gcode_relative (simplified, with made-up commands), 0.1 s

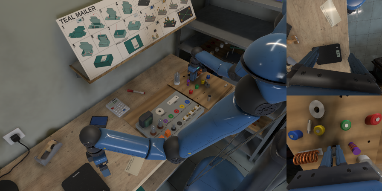R 497 -388 869, 0 0 -100, 17 99 0, 16. L 501 495 1046, 0 0 -100, -86 50 0, 94. Base. Camera 85 670 1880, 44 -52 -73, -80 -59 -7

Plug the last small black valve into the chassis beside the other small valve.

T1 G91 G1 X0.1 Y0.0 Z7.0 A0.0 B0.0 C0.0 S0.0
